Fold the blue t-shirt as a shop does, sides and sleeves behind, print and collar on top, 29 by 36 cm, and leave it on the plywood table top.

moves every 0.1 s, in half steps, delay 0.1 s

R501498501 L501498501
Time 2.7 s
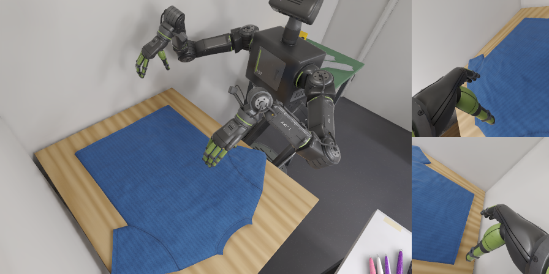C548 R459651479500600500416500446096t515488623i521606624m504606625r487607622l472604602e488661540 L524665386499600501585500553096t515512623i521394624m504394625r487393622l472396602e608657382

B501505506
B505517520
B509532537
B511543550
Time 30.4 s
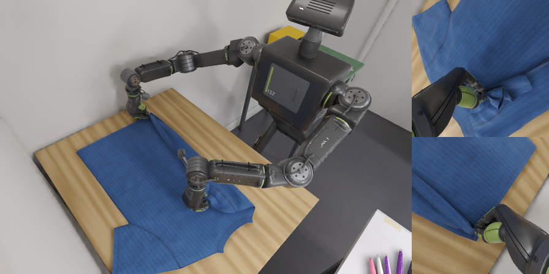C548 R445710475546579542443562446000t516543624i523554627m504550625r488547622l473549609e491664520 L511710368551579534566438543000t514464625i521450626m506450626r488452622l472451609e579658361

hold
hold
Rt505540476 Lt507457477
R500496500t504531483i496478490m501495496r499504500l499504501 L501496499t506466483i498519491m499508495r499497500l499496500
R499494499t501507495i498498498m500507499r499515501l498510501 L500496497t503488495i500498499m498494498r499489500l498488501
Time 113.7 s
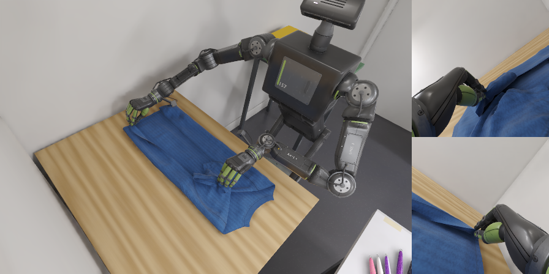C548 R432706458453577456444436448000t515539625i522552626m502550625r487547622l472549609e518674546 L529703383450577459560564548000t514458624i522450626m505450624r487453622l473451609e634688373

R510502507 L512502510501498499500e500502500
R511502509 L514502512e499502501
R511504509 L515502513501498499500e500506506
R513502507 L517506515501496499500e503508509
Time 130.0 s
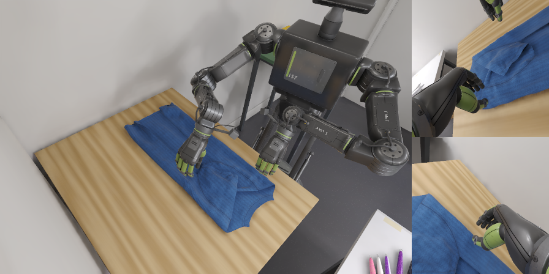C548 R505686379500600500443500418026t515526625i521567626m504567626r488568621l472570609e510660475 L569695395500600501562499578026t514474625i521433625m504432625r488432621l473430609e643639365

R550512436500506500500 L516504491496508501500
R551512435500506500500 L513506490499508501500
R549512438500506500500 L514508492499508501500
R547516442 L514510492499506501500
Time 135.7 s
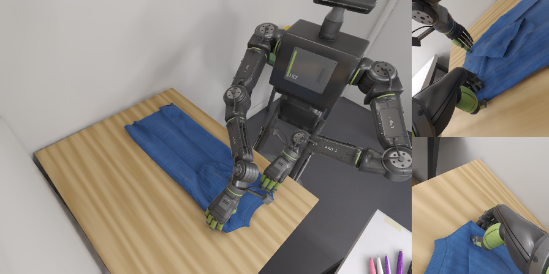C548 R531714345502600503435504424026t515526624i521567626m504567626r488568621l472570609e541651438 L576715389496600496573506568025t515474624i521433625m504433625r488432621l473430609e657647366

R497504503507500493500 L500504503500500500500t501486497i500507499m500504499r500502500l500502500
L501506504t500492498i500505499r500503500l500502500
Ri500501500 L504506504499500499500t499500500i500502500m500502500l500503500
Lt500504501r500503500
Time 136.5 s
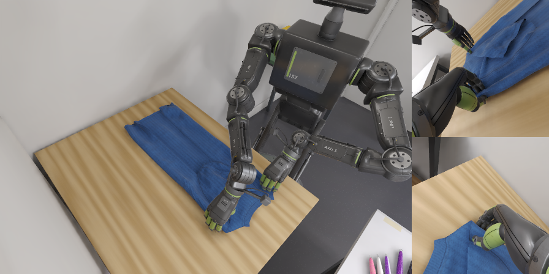C548 R531714345506600507435509424026t515526625i521567625m504567625r488568621l472570609e544649436 L576715389495600495573507568014t516467623i521437625m504437624r488440621l472439609e658648366

Ll500502500
Rt500503500i500500501m500498500r500498500l500497500 Li500501500
R501504507t500504501i500497501m500495500r500495500l500495500 L500506503t501489497i500507498m500504499
R504504510t500504500l500495500 L497506500t502475490i499514495m500508497
R507506513t500505500i500494500m500495500r500495500l500495500 L496506498t504464482i499520492m500511496r500501500
R508506514t500506500i500493500m500495500r500495500l500495500 L497504497i499519492m501510496l500501500
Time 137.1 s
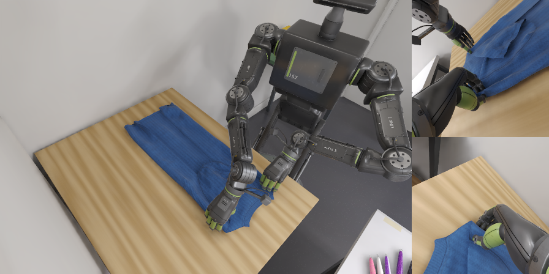C548 R532714345506600507435509424021t515528625i521566626m504563625r488564621l472566609e543650437 L575715388495600495573507568004t516460622i521441624m504441624r488442621l472441609e657648366

R507506513i500493499m500495500r500495500l500494500 L497504497r500502500l500502500
R505506511t500505500i500493500m500494500r500495500l500494500 L497506497t504471483i499519492m501510496
R504506510t500505500i500493500m500494500r500495500l501494500 L497504497i499520492r500502500l500502500
Rt500505500i500493500m500494500r500495500l501494500 Lt504470483m500510496
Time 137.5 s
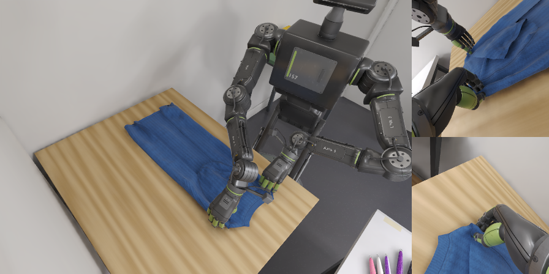C548 R533714347506600507435509424009t515534625i521559626m504558626r488558621l472559609e541651438 L574715387495600495573507568001t516457621i522441624m505442624r488444621l472442609e657647366

R501506507t500506500i500491499m500493499r500495500l500494500 L499506501m500511496r500502500l500502500
Rt500504499i500490498m500492499r500495500l500494500 Lm500512495
Rt500503499m500492499r500495500l500495500 L501504504t503469482i493518492r500502500l500502500
Rt501516495i499490496m500494497r500494500 Lt503468482m500512495
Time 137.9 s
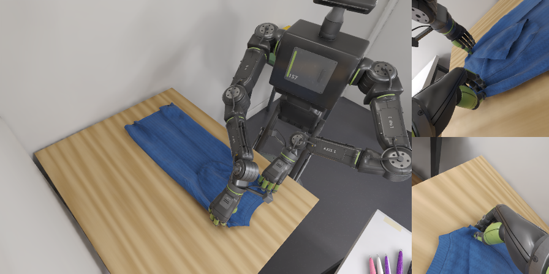C548 R533714347506600507435509424003t515535626i522554627m504553627r488553622l472552610e540651439 L574715387495600495573507568000t518458622i527444624m505442625r488446621l472444609e657647366

R500506506t504533487i498483493m501492494 Li493519492
Rt506546476i497476488m501489492 L501506501r500501500
Rt507546474i498474487m502487492 Li495521491m501513494l500501500
Lt505468481r500501500
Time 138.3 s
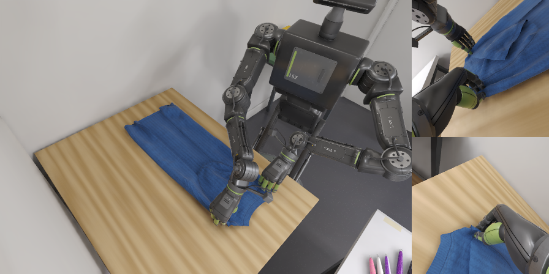C548 R533714347506600507435509424002t513536625i518553626m504552626r487548622l472549610e540651439 L574715387495600495573507568000t516457622i524443625m504442625r488447621l472446609e657647366

Rm502486492
Rt506545475 L501506501i496521490
Lt504467481
Ll500501500
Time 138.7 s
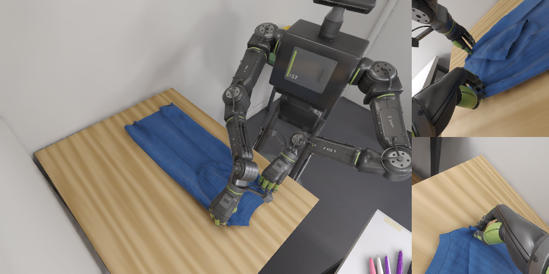C548 R533714347506600507435509424001t516537625i522553626m509553626r487548623l472549609e540651439 L574715387495600495573507568000t516457622i523443625m504443625r488448621l472446609e657647366

Li498522490
Lr500501500
R500498503499502499500 L503500500
R500488503496502498500 L503490500499500496500m501513494
R501478501496500498500e480490508 L503478500497500494500
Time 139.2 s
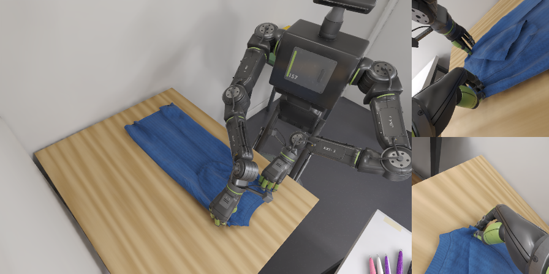C548 R533714347506600507435509425001t516537625i522553626m509553626r487549623l472549609e540651439 L574715387495600495573507568000t515457622i522443625m504443625r488449621l472447609e656647366

R501468501494500497500e476482506 L501468501497498494500
R503460503492502497500 L503462503496498493500
R504458502490502495500 L504458502495500491500
R504458499490502493500 L504458499493500490500
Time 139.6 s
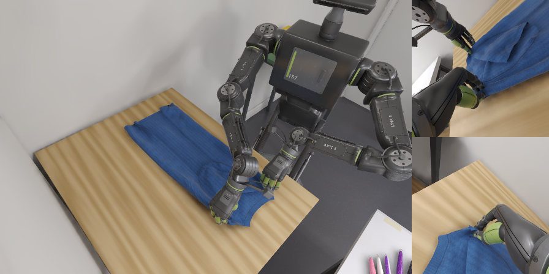C548 R533709347508600503435508425001t516537625i522553626m509553626r487549623l472549609e534649441 L574710387499600494573505569000t515457622i522442625m505443625r488449621l472447609e655644365

R504458496489502491500 L504458496490500490500
R507460493487500493500 L507460496490500490500e482468495
R510460493487500493500 L510460493490500490500
R510462493489502491500 L510464490492500488500
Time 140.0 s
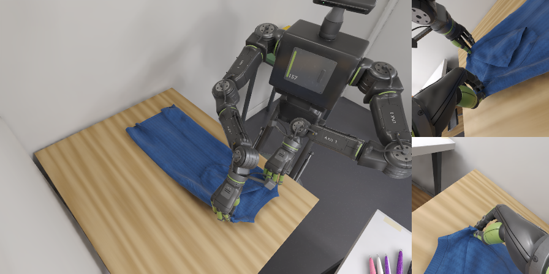C548 R535700345513599494434504425001t516537625i522553626m509553626r487548623l472549609e530648443 L576701385507599487573504568000t515457622i522442625m505443625r488449621l472447609e652638363

R510468493490502493500 L509468492492500488500
R512472492492500494500 L509472492492500491500
R510478493492500494500 L507476493495500494500
R507484496 L507484496496500496500
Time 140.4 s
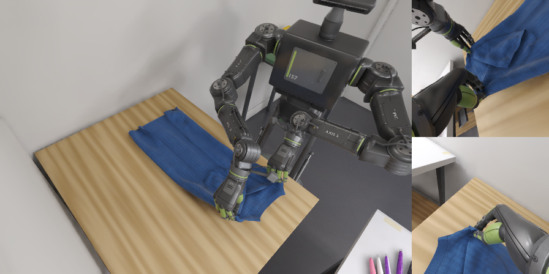C548 R537693343518598487434502425001t516537625i522553626m509553626r487548623l472549609e528647444 L578694383514597481573503568000t515457622i522442625m505443625r488449621l472447609e650633363

R503492500
L501496501
hold
hold
hold
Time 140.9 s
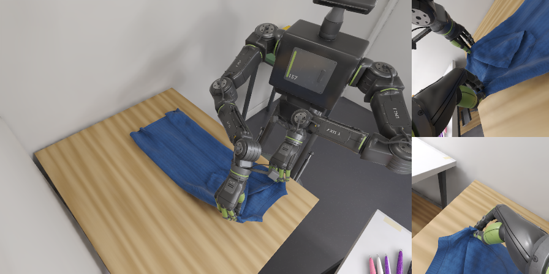C548 R538691342520597484434502425001t516537625i522553626m509553626r487548623l472549609e528647444 L579692382516596479574503568000t515457622i522442625m505443625r488449621l472447609e650631363

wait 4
R506488497496502496500 L506490497497498497500
R512478492492502494500 L512480492495498494500
R515472486492502494500 L514472489493500493500
R516468485490502493500 L516468488492500491500
R517464484489502491500 L517464486490500490500
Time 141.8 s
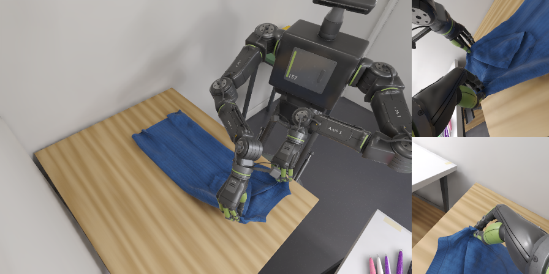C548 R539688340523595481433501426001t516537625i522553626m509553626r487548623l472549609e529647444 L581689380519596477573502568000t515457622i522442625m505443625r488449621l472447609e651629362

R516462482489502491500e506486492 L517462484490500490500e503466497
R516458482488504490500e505484490 L519458482489498488500
R518454481486504488500 L520456484488498487500
R519452482488502487500 L519452485489500486500
